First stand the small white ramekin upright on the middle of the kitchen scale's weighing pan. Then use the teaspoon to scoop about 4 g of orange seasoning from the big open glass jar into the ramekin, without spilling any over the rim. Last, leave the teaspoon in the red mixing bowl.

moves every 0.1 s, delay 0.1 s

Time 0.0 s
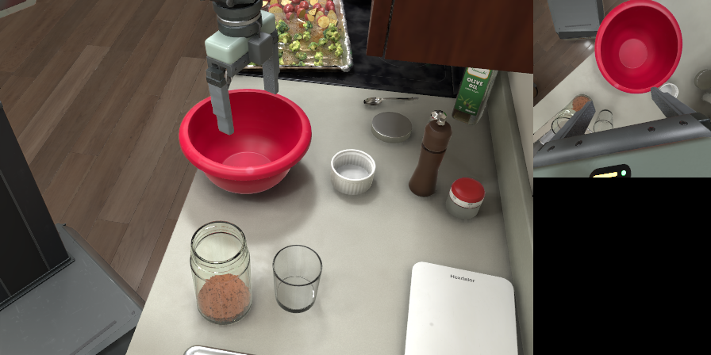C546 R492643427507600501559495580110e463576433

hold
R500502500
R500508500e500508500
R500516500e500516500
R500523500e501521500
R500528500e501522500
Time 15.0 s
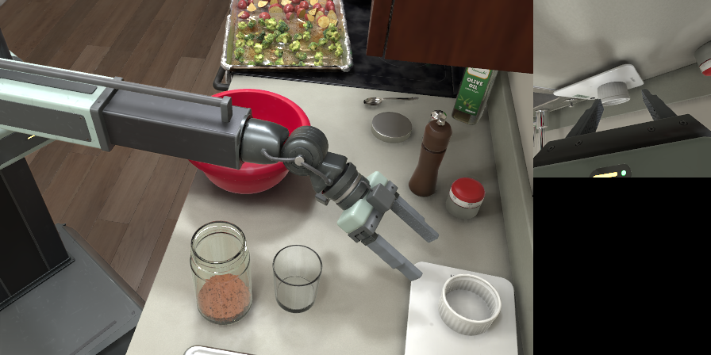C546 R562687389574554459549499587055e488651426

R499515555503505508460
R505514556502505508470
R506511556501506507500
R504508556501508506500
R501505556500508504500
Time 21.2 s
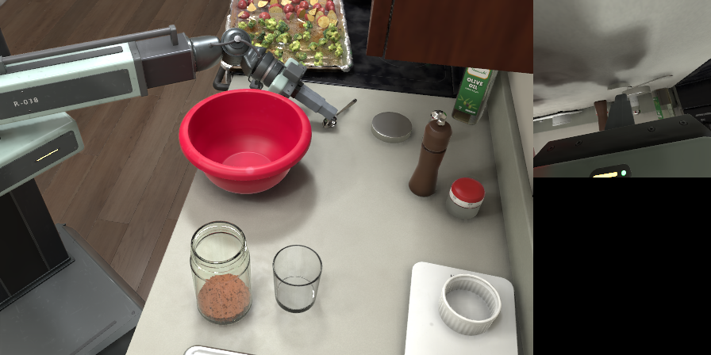C546 R537697489583545465539500592000e458667505

R506500510500515500540
R508499513499520500531
R508498515499524500500
R508498517500525499500
R508499517500525499500
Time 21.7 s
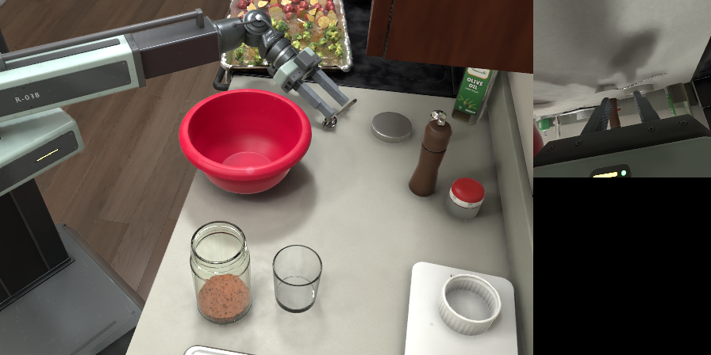C546 R541697496565544438569500573046e477667530

R508499517499526500500
R508499517499525500500
R507499515500522500500
R505499511500518500500
R504499508500513500500
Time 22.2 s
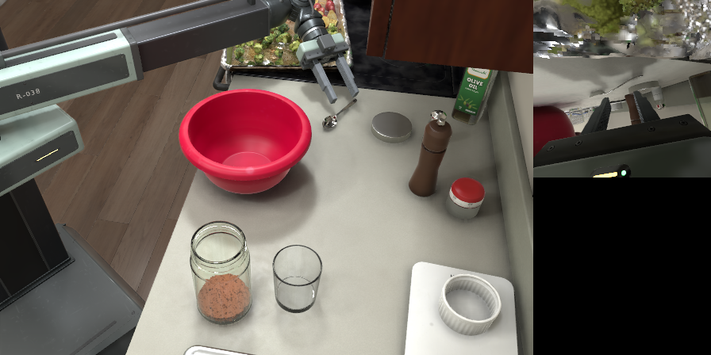C546 R545696504535544417592500539046e499667549

R502499506500507500500
R501499503500503500500
hold
R500500499
hold
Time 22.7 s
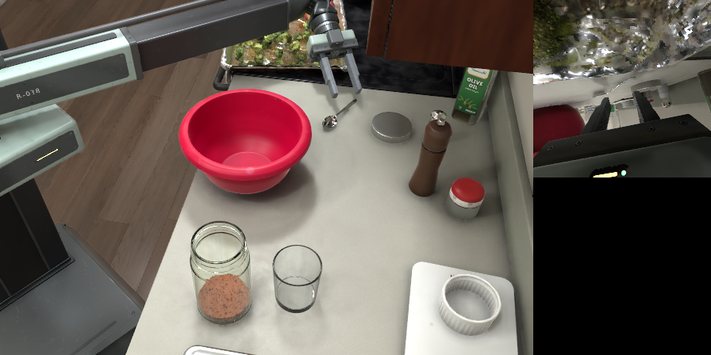C546 R546696507524543413597500526046e507667554

hold
hold
R501502497501501501500
R502506494503501501500
R502510492505501501500
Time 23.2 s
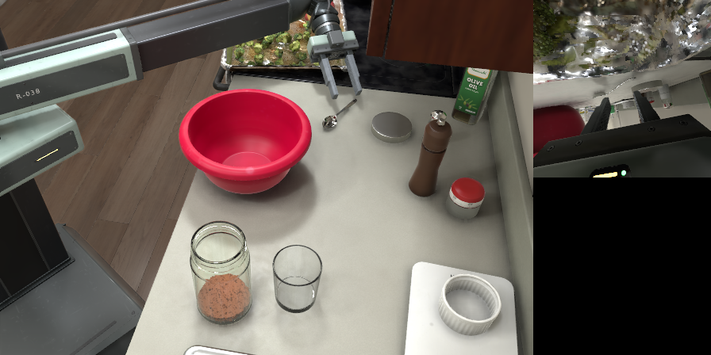C546 R547698506523545414597500525046e509667552

R502513491506501502500
R502513494506501502500
R501511498505501501500
R500508500504500501500
R500505500
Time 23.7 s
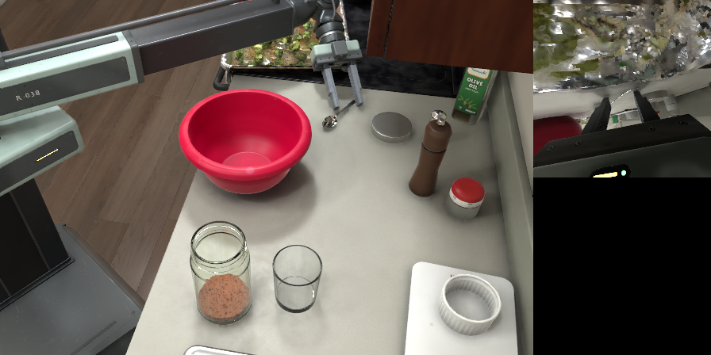C546 R547703503520553418597500524046e511667548

R500504500
hold
hold
R500501500500500500500
R500499500499500500460
R500498500499500500460
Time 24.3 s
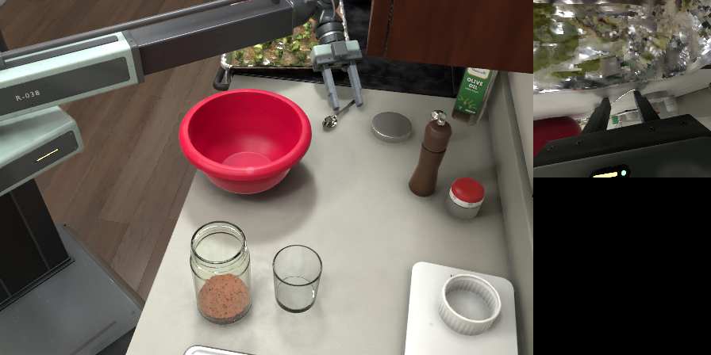C546 R547703503520553418597500524046e510667548

R500498500500500500460
R500499500500500500500
R500500501500500500482
hold
hold
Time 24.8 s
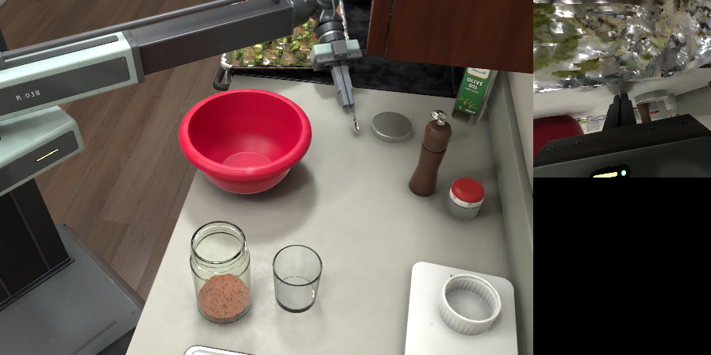C546 R547702503520552417597500524001e510667548

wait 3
R500499500
R500495500e500495499
R500489500e500489499
R500483499e500483499
R500479500e500480500
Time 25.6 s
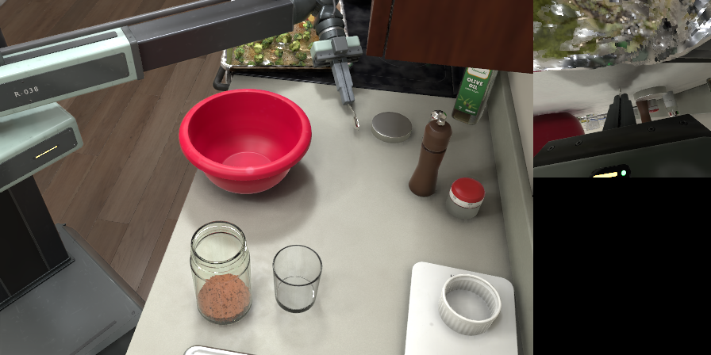C546 R547698503520552417597500524001e510663548

R500474500e499478501
R500472500e499478502
R500473500e499478501
R500474500e499478501
R500475500e499478500
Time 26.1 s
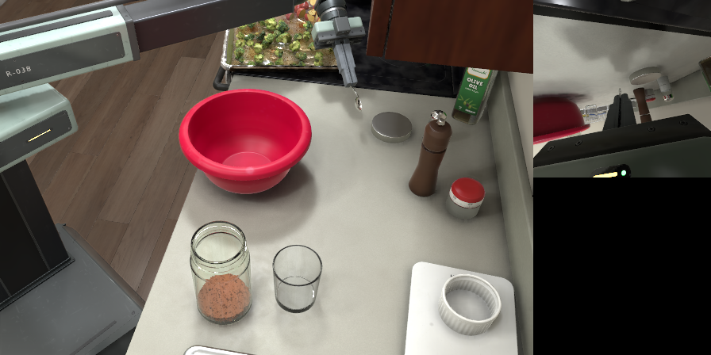C546 R547685503521551416597500524001e510650549

R500476500e500478500
R500475500e499478500
R500475500e499478500
R500476500e499478500
R500476500e499478500
